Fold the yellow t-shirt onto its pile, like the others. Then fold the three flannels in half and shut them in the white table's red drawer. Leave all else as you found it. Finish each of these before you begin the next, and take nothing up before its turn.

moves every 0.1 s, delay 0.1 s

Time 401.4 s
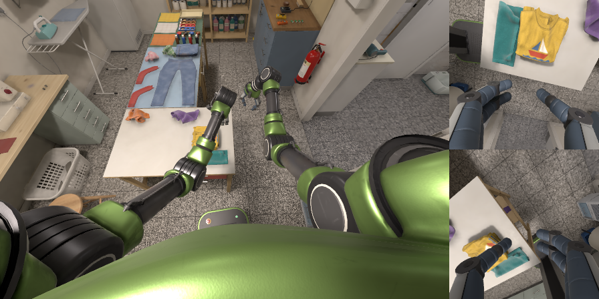C564 R537673410500600501589500454040t500471646i512528647m488528647e552631316 L499672385500600499484501599039t500529646i512472647m488472647e467635290 E491563

R514483511499506500500 L522484502501507499500
R510488507500504500500 L515488501
R505493503
hold
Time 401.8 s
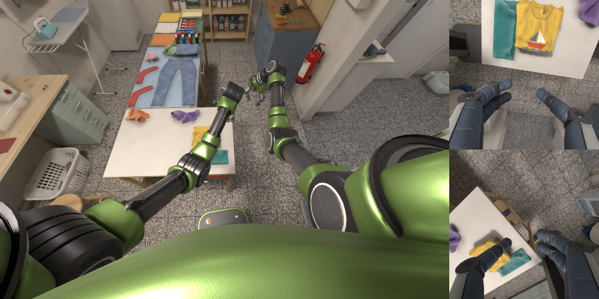C564 R542667415500600500586500449040t500471646i512528647m488528647e554627320 L506667386500600500491500600039t500529646i512472647m488472647e471631292 E491563

L500498499500500500500
hold
hold
hold
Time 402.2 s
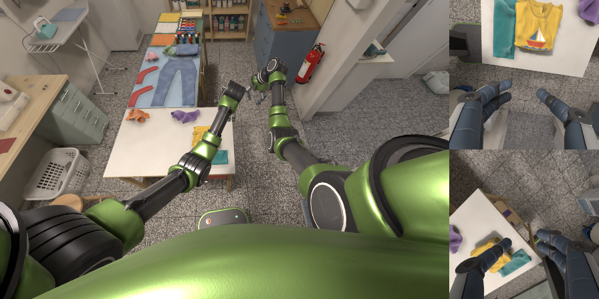C564 R543667415500600500586501448040t500471646i512528647m488528647e555627320 L507666386500600500492500600039t500529646i512472647m488472647e471631293 E491563

L499499498
hold
R498498498
hold
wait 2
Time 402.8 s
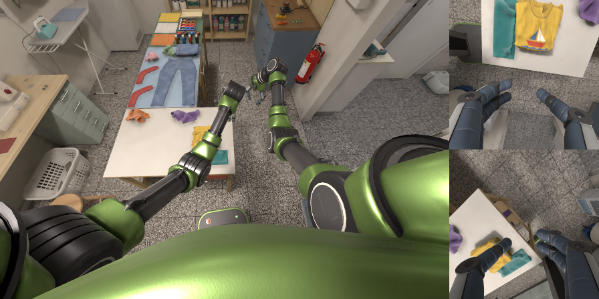C564 R543667415500600500586501448040t500471646i512528647m488528647e555627320 L507666386500600500492500600039t500529646i512472647m488472647e471631293 E491563

B500501500
B503504500
B508511501
B515519502
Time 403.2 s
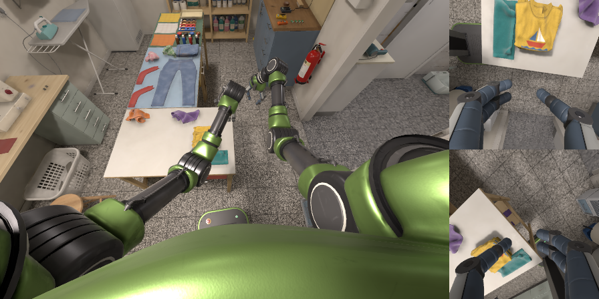C564 R542666416499600500586501448040t500471646i512528647m488528647e554627321 L507666386500600500492500600039t500529646i512472647m488472647e471631293 E491563

B520527503
B526534503
B530540504
B534545504
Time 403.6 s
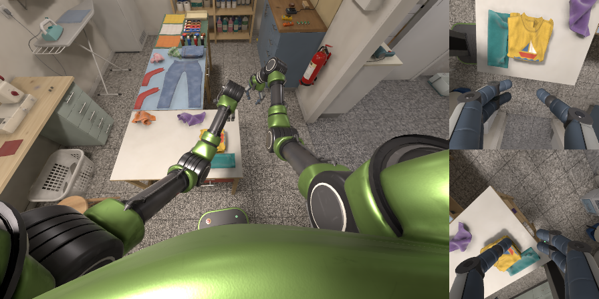C564 R541667416499600500586501448040t500471646i512528647m488528647e555626320 L506666387500600500492500600039t500529646i512472647m488472647e472631292 E491563

B536549505
B539552505
B540554505
B541554505
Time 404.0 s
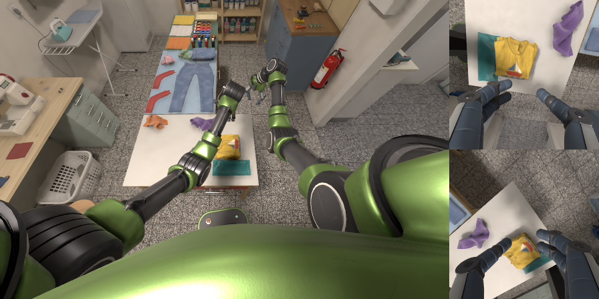C564 R542667415499600500586501448040t500471646i512528647m488528647e557627319 L507666386500600500492500600039t500529646i512472647m488472647e474631291 E491563

B540554505
B539552505
R500499498 B537550504
B534546504
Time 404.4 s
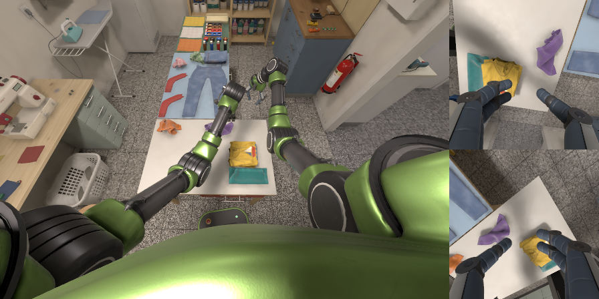C564 R543667415500600500586500448040t500471646i512528647m488528647e558627318 L507667386500600500492500600039t500529646i512472647m488472647e475631290 E491563

B530540504
B526534504
B521528503
B516521502
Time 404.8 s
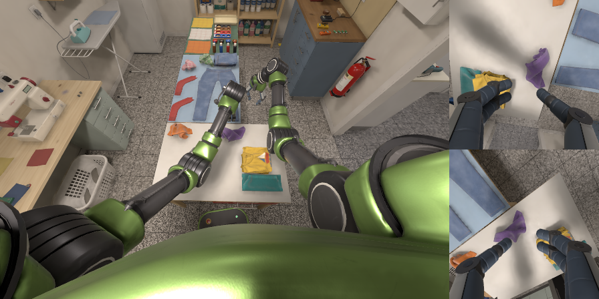C564 R543667415500600500586500448040t500471646i512528647m488528647e558627319 L508666386500600500492500600039t500529646i512472647m488472647e475631291 E491563

B510513501
hold
hold
hold
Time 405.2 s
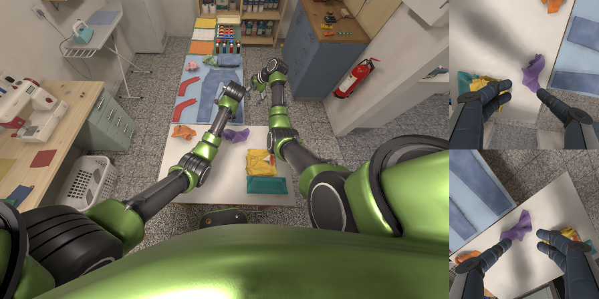C564 R543667415500600500586500448040t500471646i512528647m488528647e556627319 L508666385500600500492500600039t500529646i512472647m488472647e473631291 E491563

R501500498 L501500498 B500501500
R498505500e500501504 L498505500e500503503
R496511500e500508503 L495512501e500509503
R496518500e500517502 L496518500e500517502
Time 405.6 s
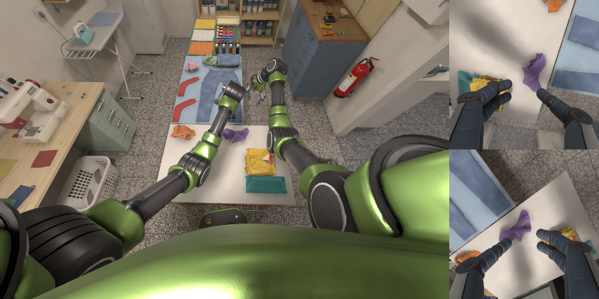C564 R542667416499600500586501448040t500471646i512528647m488528647e554626321 L507667386500600500492500600039t500529646i512472647m488472647e471631293 E491563

R499524499e500522502 L499524499e500523502
R501530498e500526501 L501530498e500526501
R501531497e500527501 L501531498e500527501
R500531498e500527501 L500531498e500527501
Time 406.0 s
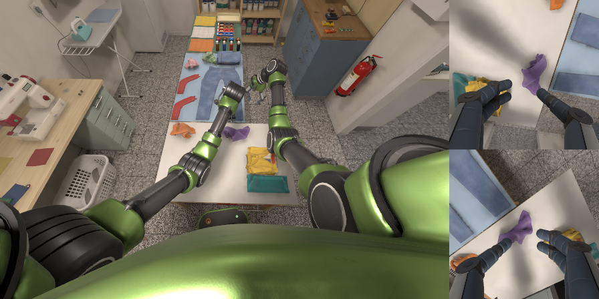C564 R543668415500600500586500448040t500471646i512528647m488528647e555626320 L507668386500600500492500600039t500529646i512472647m488472647e472630292 E491563

R499529498e500526502 L499529498e500527502
R498527499e500525503 L498527499e500527502
R498526499e500526502 L498527499e500527502
R499527499e500526502 L499527499e500527502
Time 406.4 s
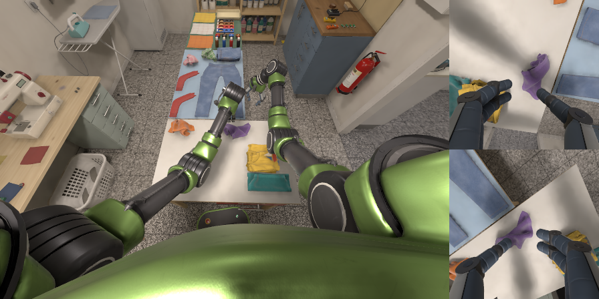C564 R542669415500600500586500448040t500471646i512528647m488528647e554626320 L507668386500600500492500600039t500529646i512472647m488472647e471630292 E491563

R500528498e500526502 L499528498e500527502
R500526498e500526502 L500527498e500526502
R499526498e500526502 L499527498e500526502
R499526499e500525502 L499527499e500526502
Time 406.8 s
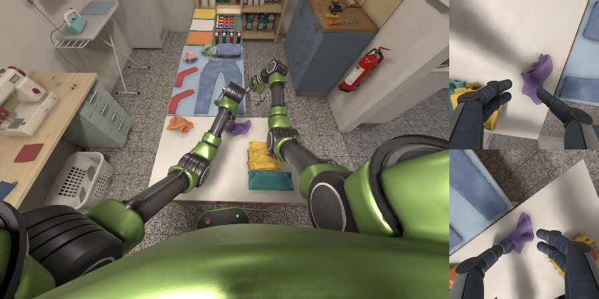C564 R543669415499600500586501448040t500471646i512528647m488528647e554626320 L507668386500600500492500600039t500529646i512472647m488472647e471630292 E491563

R499526499e500525502 L499526499e500526502
R499526499e500525503 L499526499e500526502
R499525499e500526502 L499525499e500526502
R499527498e500526502 L499527499e500527502
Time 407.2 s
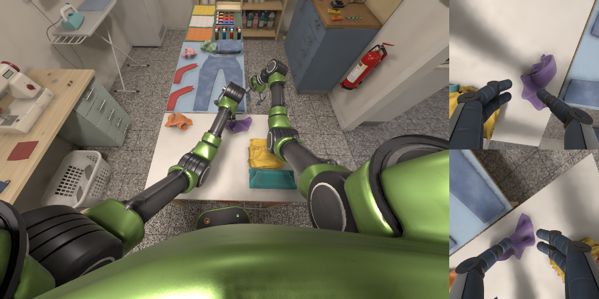C564 R543668415500600500586501448040t500471646i512528647m488528647e555626320 L507668386500600500492500600039t500529646i512472647m488472647e471630292 E491563

R499527498e500526502 L499527498e500527502
R499526498e500526502 L499526498e500526502
R499521499e500525503 L499521498e501525503
R499514499e500519503 L499515499e501520503
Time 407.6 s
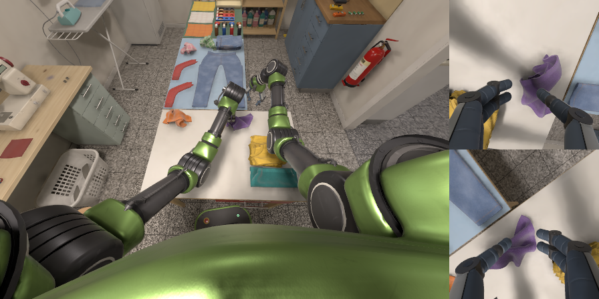C564 R542668415500600500586501448040t500471646i512528647m488528647e554626320 L507668386500600500492500600039t500529646i512472647m488472647e471630292 E491563

R499507499
hold
hold
hold
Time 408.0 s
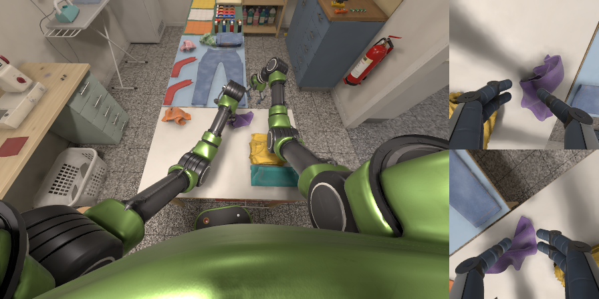C564 R542666415500600500586501448040t500471646i512528647m488528647e554627321 L507666386500600500492500600039t500529646i512472647m488472647e471631293 E491563

L502501499500498500500t500499500i500501500m500501500
L506502500500495500500t500495499i500503499m500503499
L510503501500493500500t500499500i500501500m500501500
L512504502500492500500t500496499i500503499m500503499
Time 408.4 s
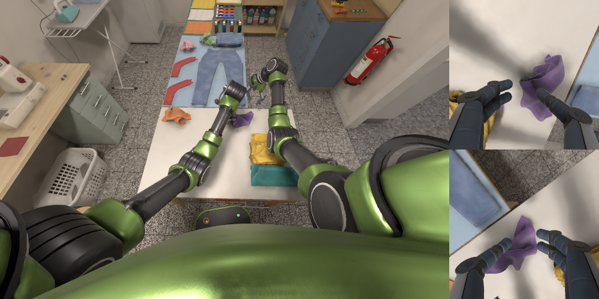C564 R542667415500600500586501448040t500471646i512528647m488528647e555627321 L508667387500600500489500599036t500527645i512474646m488474646e472630293 E491563

L512507502500490500500t500501500i500500501m500500501
L512509502501489500500
L512513502501487500500
L513517502501487500500
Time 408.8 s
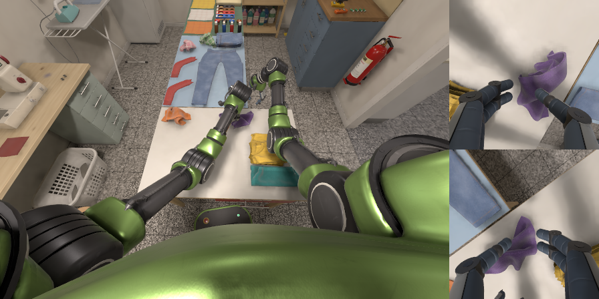C564 R542667415500600500586501448040t500471646i512528647m488528647e554627321 L512669388500600500478500598035t500527645i512474647m488474647e475627295 E491563

L511519502500486500500
L509522501500486500500
L507523500500486499500
L505524499500487499500
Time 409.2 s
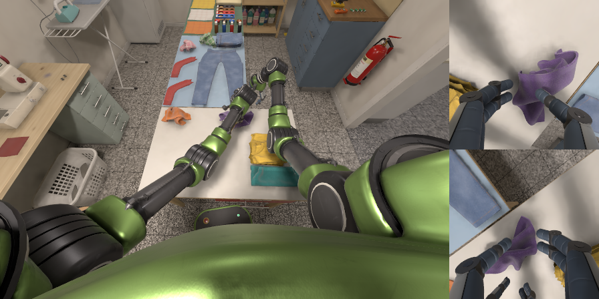C564 R542667415500600500586501448040t500471646i512528647m488528647e554627321 L516676389500600500463500593036t500527645i512474647m488474647e479624297 E491563

L503525499501490500500
L501526499501493500500
L499528498
L499528499
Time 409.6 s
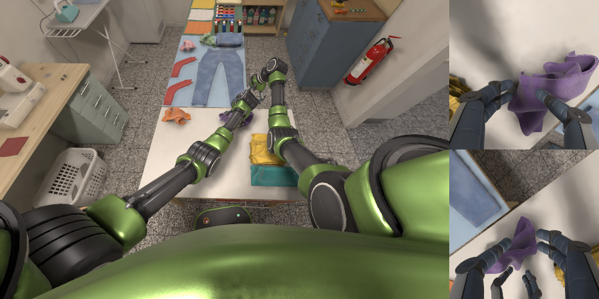C564 R542667415500600500586501448040t500471646i512528647m488528647e554627321 L517684389500600500453500588036t500527645i512474647m488474647e481620299 E491563

L499527499
L499524499
L499516498
hold
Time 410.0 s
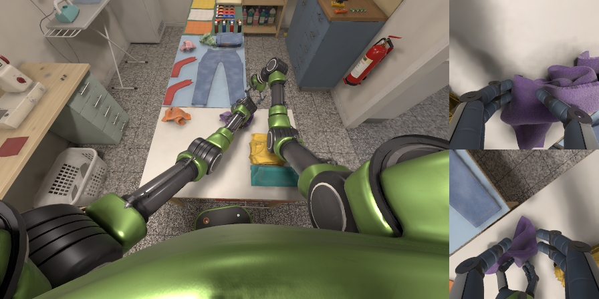C564 R542667415500600500586501448040t500471646i512528647m488528647e554627321 L517693389500600500453500588036t500527645i512474647m488474647e482618300 E491563

hold
hold
hold
L498500498t500497501i500505500m500505500
L498499499t500496500i500506499m500506499
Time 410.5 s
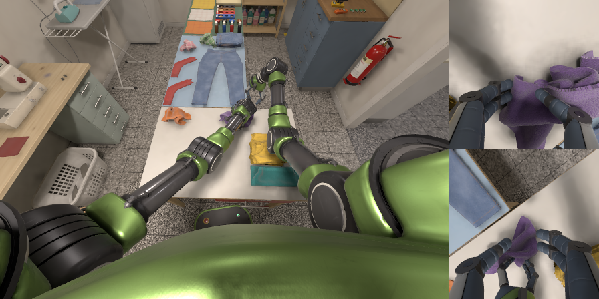C564 R542667415500600500586501448040t500471646i512528647m488528647e554627321 L518694389500600501452499588036t500527645i512474647m488474647e482617301 E491563

L497499499t500496500i500506499m500506499
L497499500t500495500i500506500m500506500
Lt500495500i500505500m500505500
L497499500i500505500m500505500
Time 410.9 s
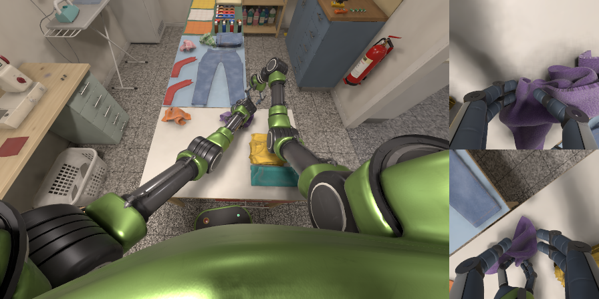C564 R542667415500600500586501448040t500471646i512528647m488528647e554627321 L517694390500600501453500588025t500523645i512481647m488481647e482617301 E491563

Lt500495500i500505500m500505500
L498499499t500495500i500505500m500505500
L498499499t500495500i500505500m500505500
L498499500t500495500i500505500m500505500
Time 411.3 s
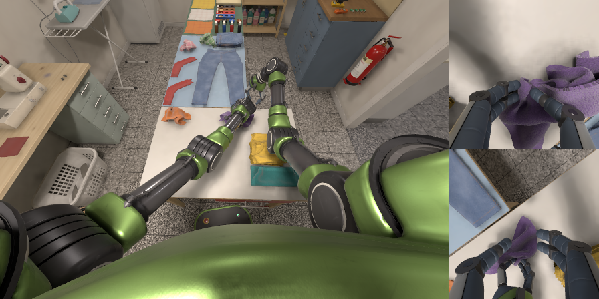C564 R542667415500600500586501448040t500471646i512528647m488528647e554627321 L517694390500600500453500588015t500518646i512486647m488486647e482616302 E491563

Lt500495500i500505500m500506500
L498499500t500495500i500505500m500506500
Lt500494500i500506500m500506500
L498500500t500496499i500507499m500507499
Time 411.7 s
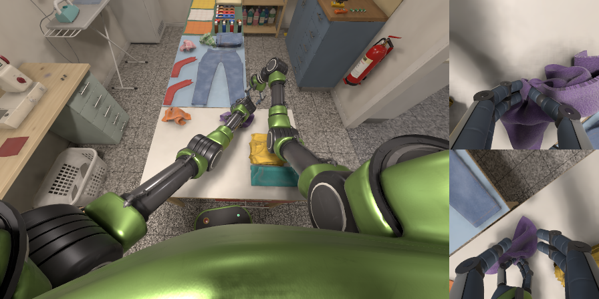C564 R542667415500600500586501448040t500471646i512528647m488528647e554627321 L517694391500600500453500588007t500515646i512490648m488490648e482615302 E491563

Lt500499499i500508499m500508499
Li500509498m500509498
Lt500491497i500508497m500507497
Lt500480492i500514493m500513493
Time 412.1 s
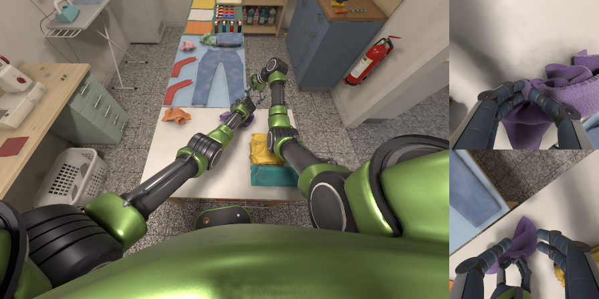C564 R542667415500600500586501448040t500471646i512528647m488528647e554627321 L516694391500600500453500588005t500516646i512493648m488494648e482614303 E491563

L498499498t500471485i500521488m500520488
L498499498t500471483i500523486m500522487
Li500523487
Lt500472484
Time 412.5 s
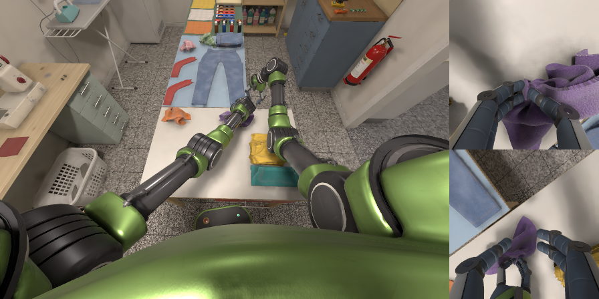C564 R542667415500600500586501448040t500471646i512528647m488528647e554627321 L516694391500600500453500588002t500512645i512493648m488494647e482614303 E491563

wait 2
L498494497
L497489496
L496484494
L496481493500500500500
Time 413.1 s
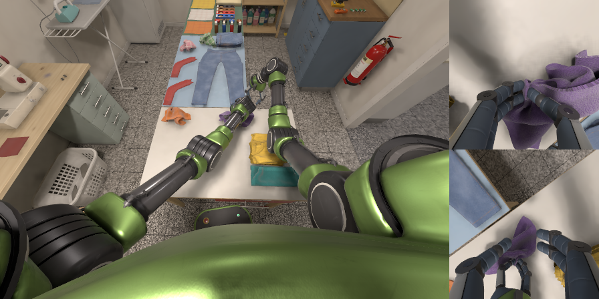C564 R542667415500600500586501448040t500471646i512528647m488528647e554627321 L516692390500600500453500588002t500512645i512493648m488494647e482616302 E491563

L494481492
L494481492
L492484491
L490486489
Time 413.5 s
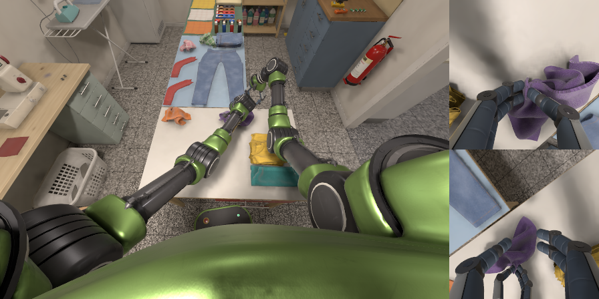C564 R542667415500600500586501448040t500471646i512528647m488528647e554627321 L515686389500600500453500588002t500512645i512493648m488494647e480621298 E491563

L487487486500499500500
L484488484
L481488482500499500500
L478489481
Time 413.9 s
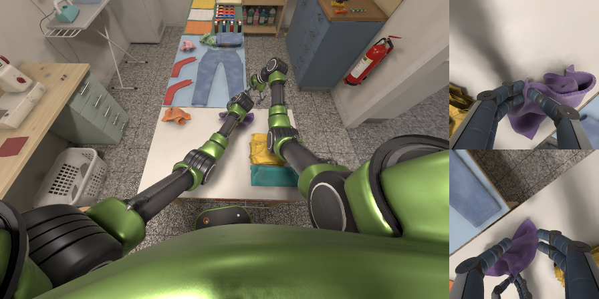C564 R542667415499600500586501448040t500471646i512528647m488528647e554627321 L511682385500600500452500588002t500512645i512493648m488494647e477627294 E491563

L476490480499498500500
L475492479
L474494479
L474496479500499500500
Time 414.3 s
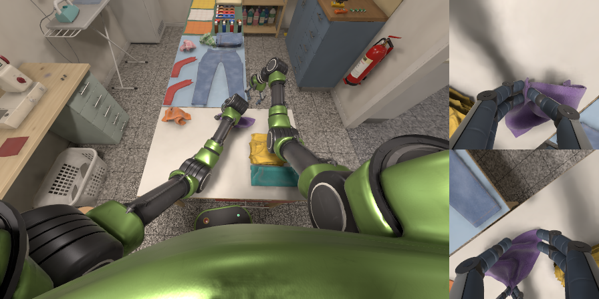C564 R542667415499600500586501448040t500471646i512528647m488528647e554627321 L504680379500600500451500587002t500512645i512493648m488494647e472634288 E491563

L475497480
L475498481
L476499482
L476500483
